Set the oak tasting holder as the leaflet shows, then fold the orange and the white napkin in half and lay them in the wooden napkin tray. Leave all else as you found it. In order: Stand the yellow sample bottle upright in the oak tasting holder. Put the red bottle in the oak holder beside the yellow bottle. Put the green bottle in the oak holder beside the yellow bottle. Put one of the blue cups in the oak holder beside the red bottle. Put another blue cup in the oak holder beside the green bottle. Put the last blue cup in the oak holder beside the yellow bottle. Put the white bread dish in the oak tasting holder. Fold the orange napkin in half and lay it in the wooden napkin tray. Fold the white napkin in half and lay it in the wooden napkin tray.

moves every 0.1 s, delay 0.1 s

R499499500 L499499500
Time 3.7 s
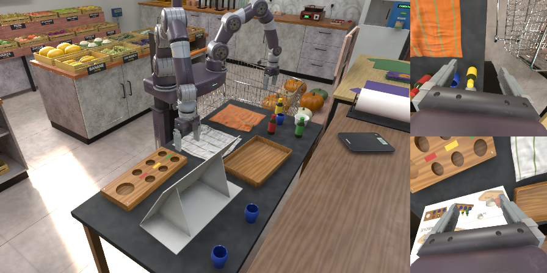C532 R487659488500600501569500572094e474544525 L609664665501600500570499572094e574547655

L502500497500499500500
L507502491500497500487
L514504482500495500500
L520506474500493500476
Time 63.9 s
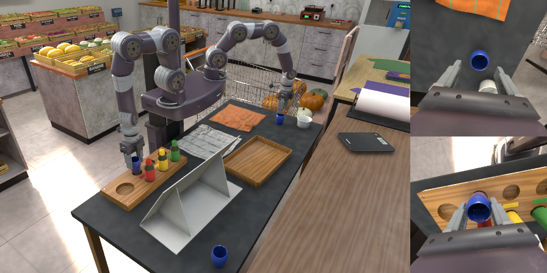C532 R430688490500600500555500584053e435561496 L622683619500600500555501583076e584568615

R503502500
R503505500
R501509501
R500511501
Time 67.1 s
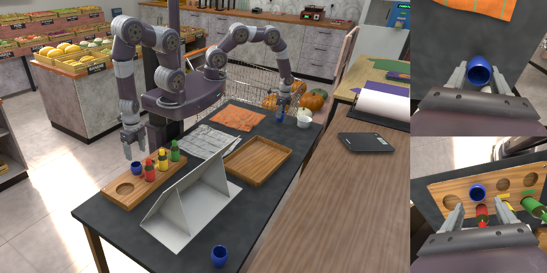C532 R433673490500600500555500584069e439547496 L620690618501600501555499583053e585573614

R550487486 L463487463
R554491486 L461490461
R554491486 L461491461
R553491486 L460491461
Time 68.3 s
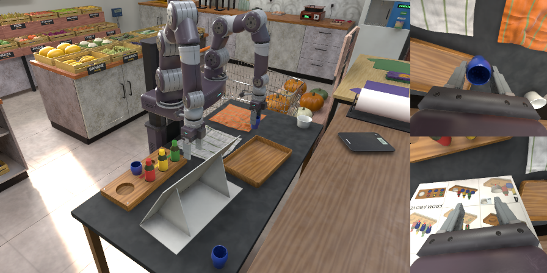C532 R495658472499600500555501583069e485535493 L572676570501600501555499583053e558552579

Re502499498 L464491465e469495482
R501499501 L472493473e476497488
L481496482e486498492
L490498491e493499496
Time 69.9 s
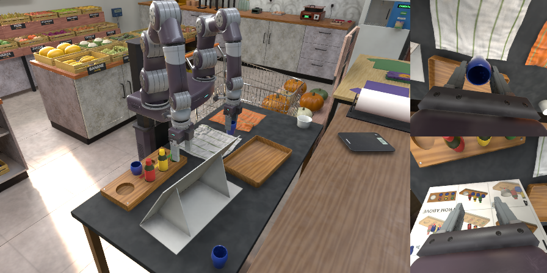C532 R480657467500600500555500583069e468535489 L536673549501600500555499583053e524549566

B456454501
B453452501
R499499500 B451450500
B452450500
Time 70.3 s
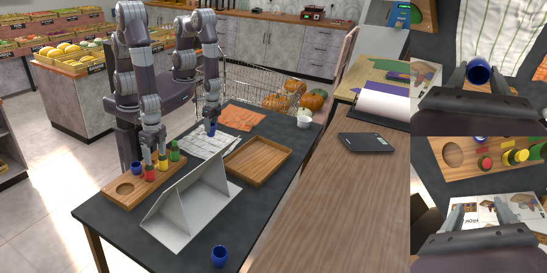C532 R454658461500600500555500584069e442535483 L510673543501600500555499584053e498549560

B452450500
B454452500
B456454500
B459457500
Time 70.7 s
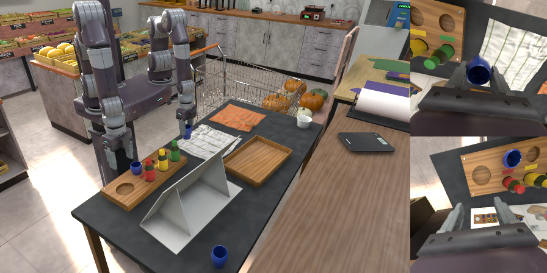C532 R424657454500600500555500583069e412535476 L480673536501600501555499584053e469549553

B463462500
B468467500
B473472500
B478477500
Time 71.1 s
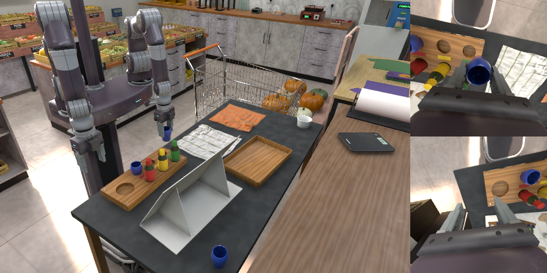C532 R401657449500600500555500583069e390535471 L457672531501600501555499584053e446549548

B485484500
B491491500
hold
hold
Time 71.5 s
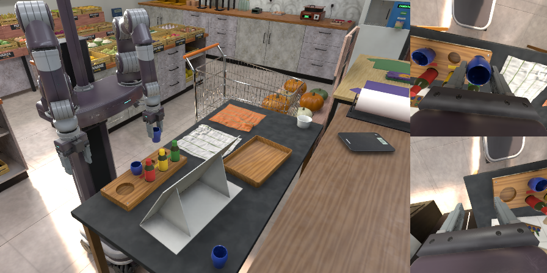C532 R391657446501600500555500583069e380535469 L447672528501600501555499584053e436549546

hold
hold
L498499500
hold
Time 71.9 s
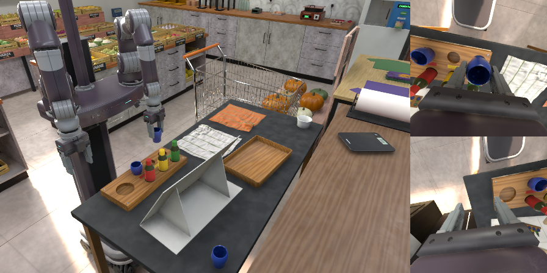C532 R392657447500600500555500584069e379535468 L448673529501600500555499584053e436549546

hold
hold
L506505498
L512512495
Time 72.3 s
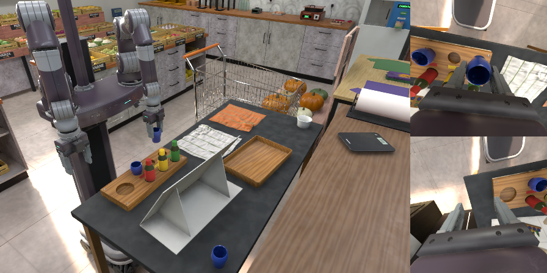C532 R392657446500600500555500583069e379535468 L447673529501600501555499584053e436549546

L514521493
L514526494
L509525496
L503519499
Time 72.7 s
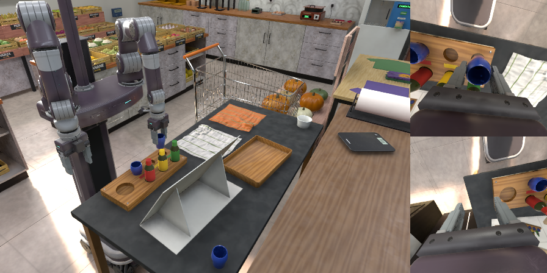C532 R392657446500600500555500583069e379535468 L453681526500600501555499584053e442557541

L500510501
hold
hold
hold
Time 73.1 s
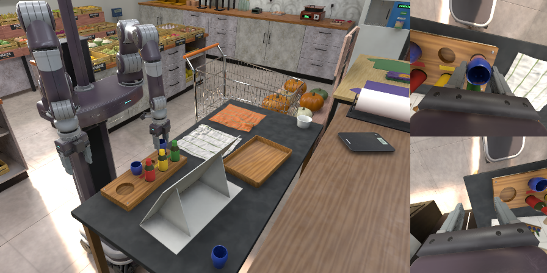C532 R392657446500600500555500583069e379535468 L454687525501600501555499584053e444562538

hold
hold
L500500500
L501502499
L501505500
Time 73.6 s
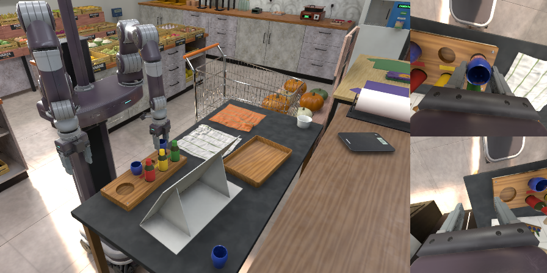C532 R392657446500600500555500583069e379535468 L454687525501600501555499584053e444562538

L500508501
L499510501
L499511501
L499510502
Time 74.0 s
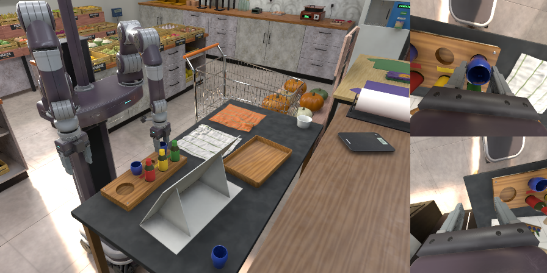C532 R392657446500600500555500583069e379535468 L454691524501600501555499584053e445565537

L499509502
hold
hold
R499489501
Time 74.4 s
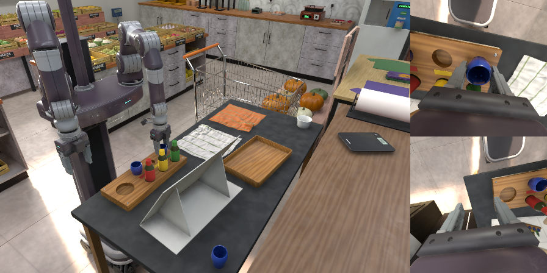C532 R392657446500600500555500583069e379535468 L454694525501600501555499584053e446568536

R499478500 L500500501500500500515
R496465496500501500500
R493457490500503500507 L500499501
R486460478500507500500 L499498501
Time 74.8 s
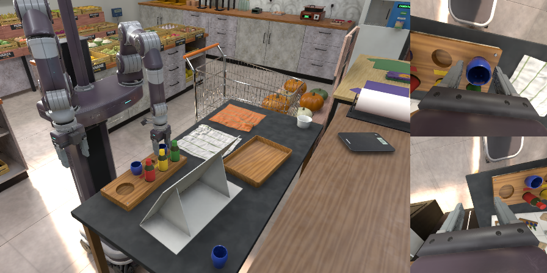C532 R391646445500600500556500583069e375530475 L454694525501600501555499583068e446569536

R479467466500510500500 L499496501
R475474461500511501500 L499488500
R476478462500511501500 L500477501
R481483470500509501500 L502464506500500500503
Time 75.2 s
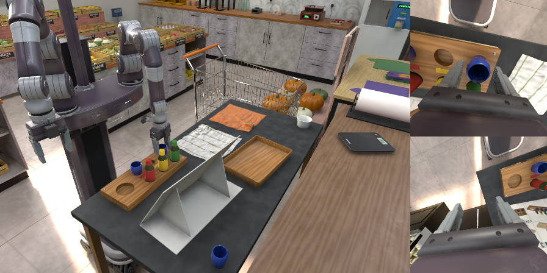C532 R382633431501600500567500574076e368526479 L454690525501600500555499584068e445566536

R487488481500506501500 L505458514
R493493492 L511464529
L518474542
L521481549500500501500
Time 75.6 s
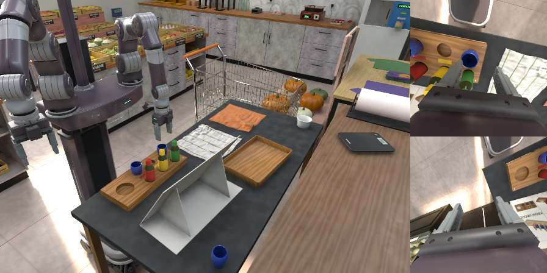C532 R377629423500600501572499569076e366527475 L458675533501600500555499583071e443552546

L522483551
L522485551
L521485551
L520485550501500500500
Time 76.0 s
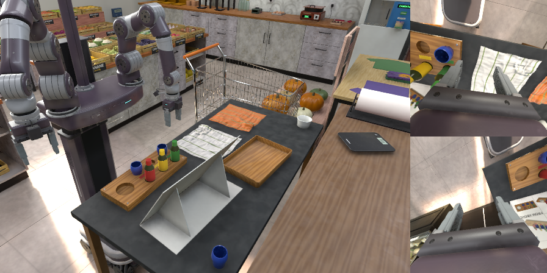C532 R378629423500600500572500569076e366527475 L468668554500600499555501583071e447545563

L519486547
L515490537
L510493526501500500500
L505496514
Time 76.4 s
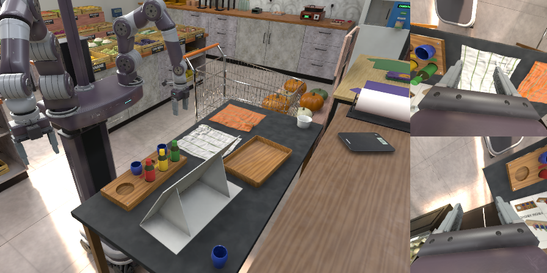C532 R378629424500600500572500569076e366527475 L475663572500600499555501583071e448542575

hold
hold
hold
B503500502
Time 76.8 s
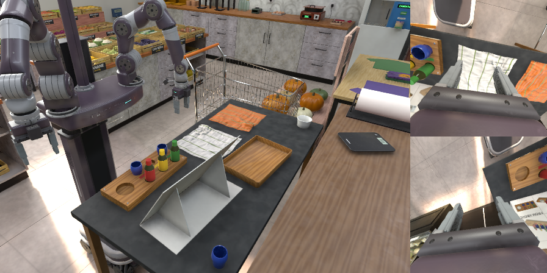C532 R378629423500600500572500569076e366527475 L476662574500600500555500583071e448541577

B512501510
L501500500 B524502521
B537502531
B547503539
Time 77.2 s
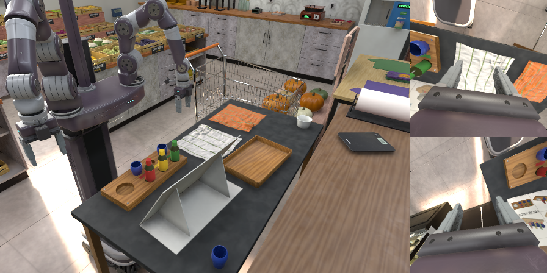C532 R388629421500600500569500572076e373527473 L480662575500600500551500586071e452541577

B555505546
B559506550
B561505552
B560505551
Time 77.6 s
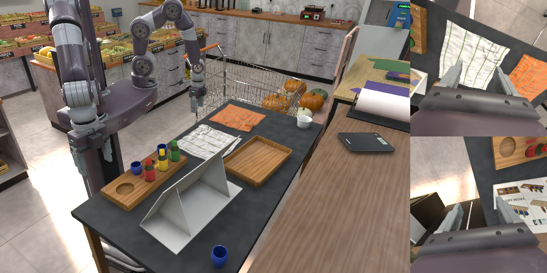C532 R429629412500600500559500581076e404527463 L498662578500600500539500592071e468541577

B556505547
B549505542
B540503534
B529502525
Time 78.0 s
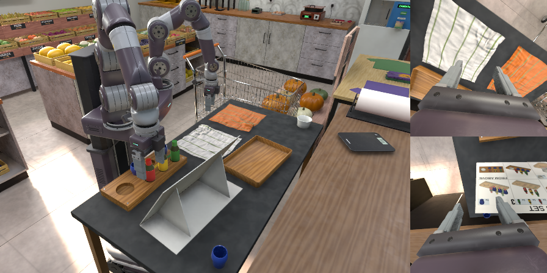C532 R469629411499600500547500588076e437527457 L514663585499600500526500597071e485541579

B516501514
hold
hold
hold
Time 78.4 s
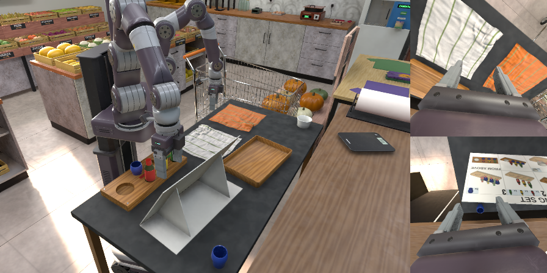C532 R478629412500600500544500590076e449527457 L518662587500600500522500597071e490541581

hold
hold
hold
hold
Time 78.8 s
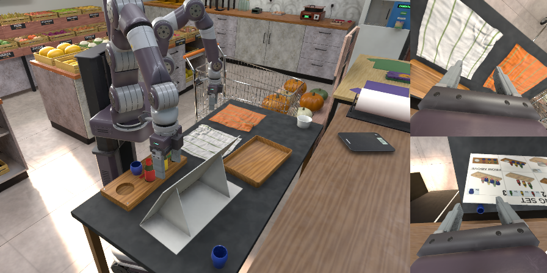C532 R478629412500600500544500590076e449527457 L518662587500600500523500597071e491541581

hold
R507499501
R518500500500501500500
R531502499500502500500
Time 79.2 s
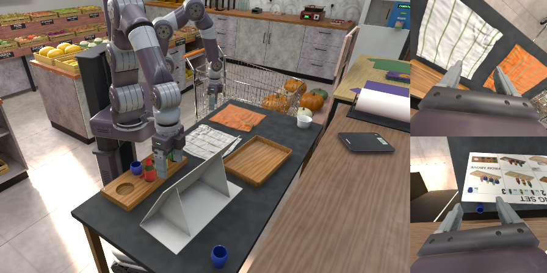C532 R480629412500600500544500590076e450527456 L517662587500600500523500597071e491541581

R540505498500503500500
R544511494500503499500
R543519490500503499500
R537528486500503499500
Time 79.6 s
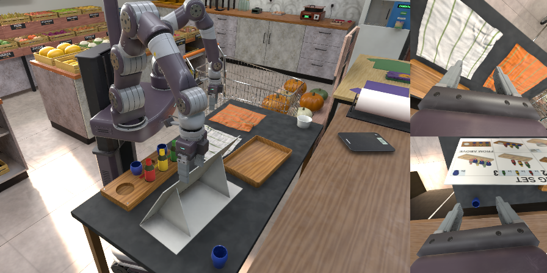C532 R497633410499600500548500588076e459532451 L518662587500600500523500597071e491541581

R531534483500503499500
R524538480
R518541479499502499500
R513543479499502499500
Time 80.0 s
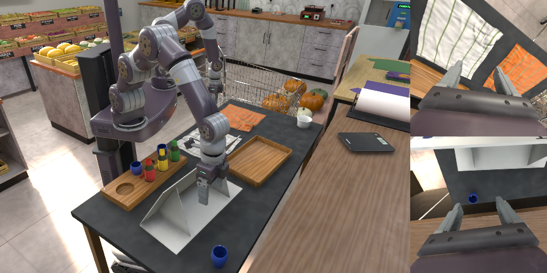C532 R510648402499600501551500586076e472544441 L518662587500600500523500597071e491541581

R511543478499502499500
R510544478499502499500
R509544478
R508542479499501499500
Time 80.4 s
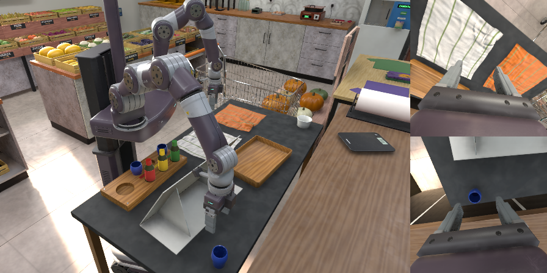C532 R515667392499600500554500584076e480560431 L518662587500600500523500597071e491541581

R507538482500501499500
R504530489499501499500
R501521496499501499500
R499510500
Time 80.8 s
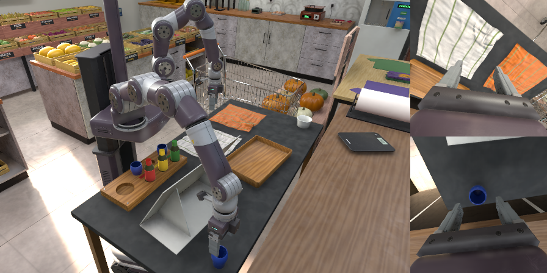C532 R518682386499600500555500584076e484576424 L518662587500600500523500597071e490541581

hold
hold
hold
R497507500
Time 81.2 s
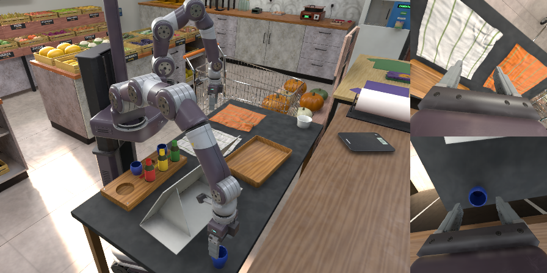C532 R518684386500600500555500583076e485579423 L518662587500600500523500597071e491541581

R496516500
R497523500
R499526500
R499524500
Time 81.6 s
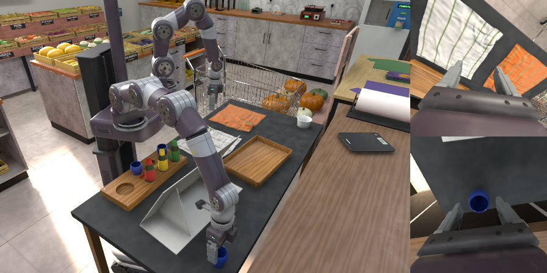C532 R517692385500600500555500583076e485583422 L518662587500600500523500597071e491541581

R499517501
R499508501
hold
hold
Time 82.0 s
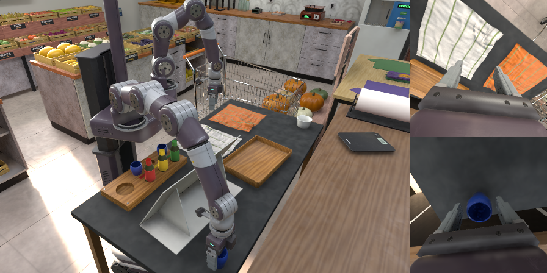C532 R517698385500600500555500583076e486590421 L518662587500600500523500597071e491541581

R500499501499500500460
R500499501499500500460
R499499501500500500460
R499499500500500500460
R499498500500500499490
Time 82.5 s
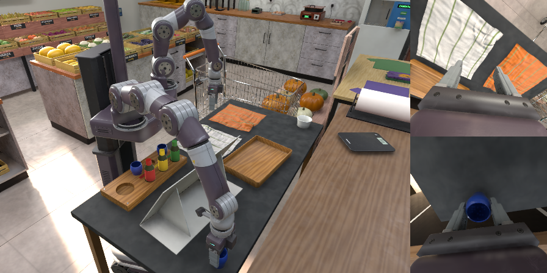C532 R517699386500600500555500583053e486590421 L518662587500600500523500597071e491541581

R499498501500500499490
R499499501500500500490
hold
hold
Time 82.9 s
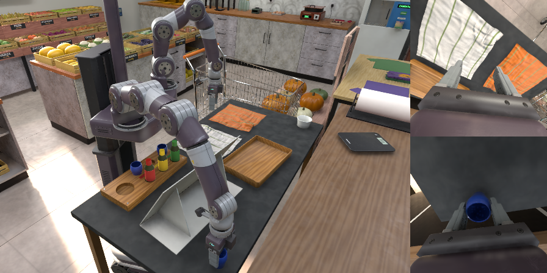C532 R517699385500600500555500583053e486590421 L518662587500600500523500597071e491541581

hold
hold
R499489501 L504502507500499500500
R499478501 L510504515500497500500
R496466504499497500500 L518507526500496500500
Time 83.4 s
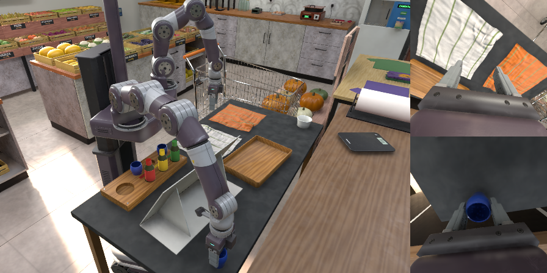C532 R517697385500600500555500583053e486589421 L518663588500600500522500598071e491542581

R493457507499494500500 L523510533500494500507
R489451511498490500500 L526511538500493499500
R485450514497487500500 L528512540500493499500
R483450516497485499500 L529512541501493500500
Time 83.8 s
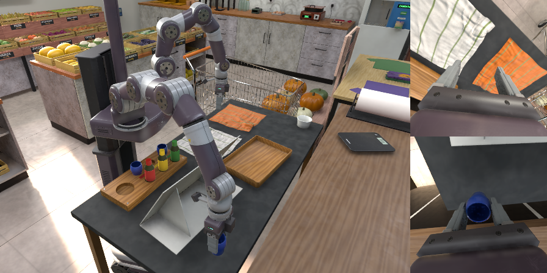C532 R515680388501600497548502588053e482572425 L528667600499600499514501599078e498548589

R483450516497485499500 L529512540501493500508
R483451515497486499500 L529512540501493499500
R483451514498486500500 L529512540501493499508
R482451515497486499500 L529511540501493499500
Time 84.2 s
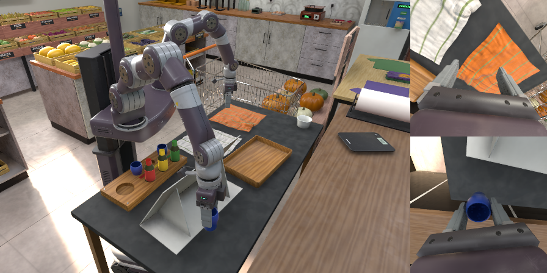C532 R508659394505600492528506596053e474551435 L541672617499600499503501600086e506558600

R481452515496486498500 L528511539501493499500
R479453515496487498500 L527511538501493499500
R475456516496489498500 L525510534501494499500
R469462518496492499500 L519507526501496499500
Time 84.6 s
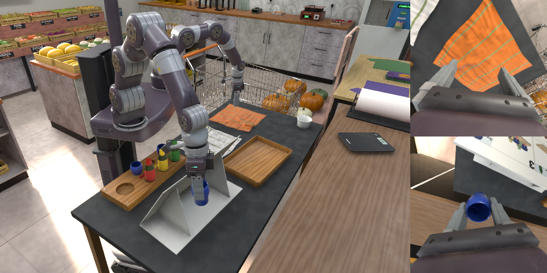C532 R501639401510599488509511599053e462536447 L553677634499600499493501600094e513571609

R464469521498495500500 L513505518501497499500
R459482526503498504500 L506502509
R457496530508501507500
R458514527509499507500
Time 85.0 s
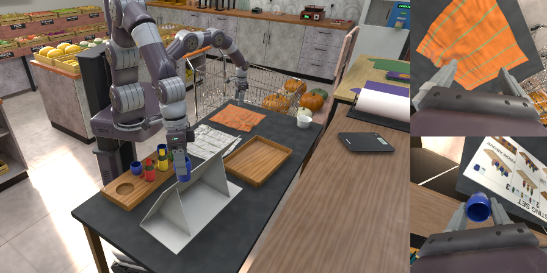C532 R486626410510598486501514599053e448526461 L559680643500600499488500599094e515579613

R461527521508496506500
R466535514506494505500
R471536510504492504500
R478529506502493502500e506506482
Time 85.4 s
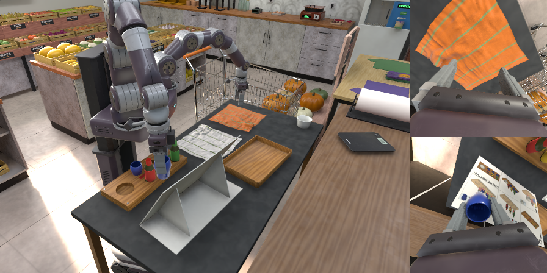C532 R470636420503600498496502600053e445527461 L560680643500600500488500599094e515579613

R485519504500495501500e504504487
R492509502e503503494
Re501502498 L499499500
hold
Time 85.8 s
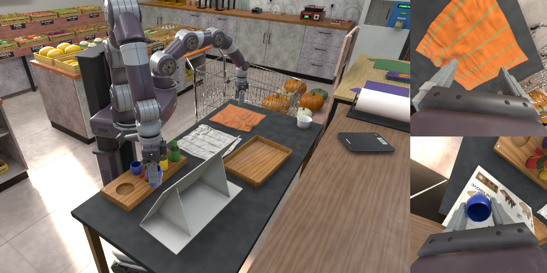C532 R464645422501600499488501599053e447529455 L560680642500600500488500599094e515579613

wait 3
R499500499
L499498499
R498499499
R498499499
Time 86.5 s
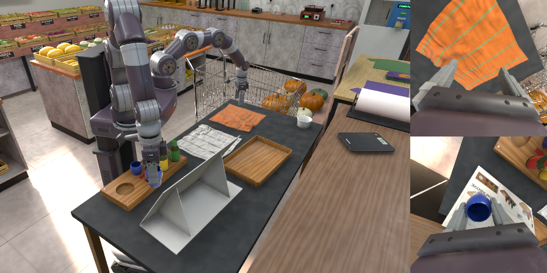C532 R464645422501600499488501599053e447529455 L560680642500600500488500599094e515578613

hold
hold
B500502498
B500509491
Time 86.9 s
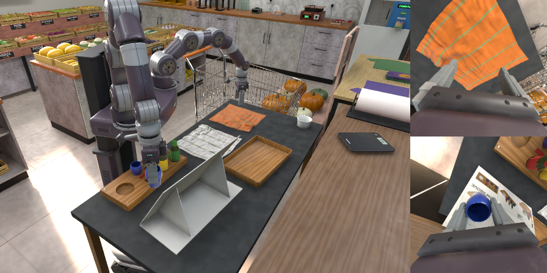C532 R464645422501600499488501599053e447529455 L560680642500600500488500599094e515578613

B501518481
R500498502500500500500 B501528472
R500498504 B502538463
R500498504 B503546454
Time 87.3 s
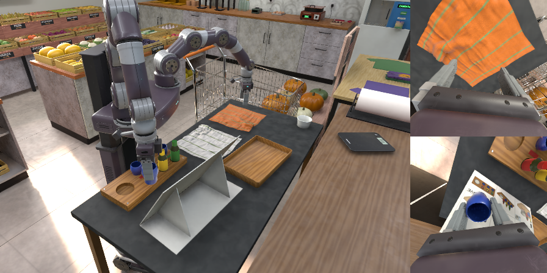C532 R459646428501600500494500600053e445529461 L569679642500600500495500600094e521578615

B504552447
B504557442
B504562437
B505565433
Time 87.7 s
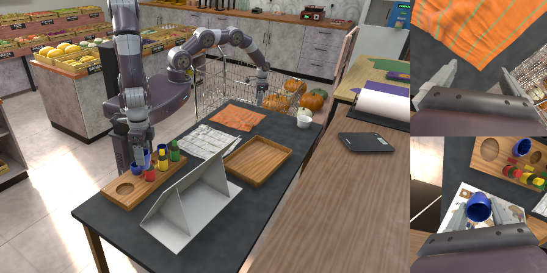C532 R450645447501600500511500599053e441529480 L593680640500600500511500599094e540578621

B506567432
B506568432
L500500500 B505566433
B505562436
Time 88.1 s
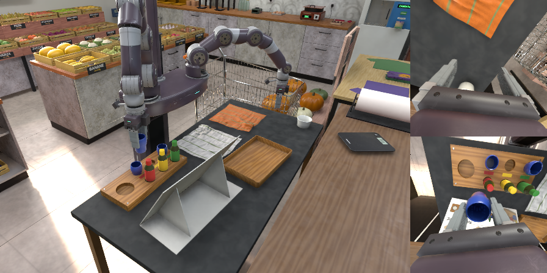C532 R443645473500600499531501595053e441529506 L622680632500600500531500595094e567578624

B504558440
B504554446
B503547453
B502539461
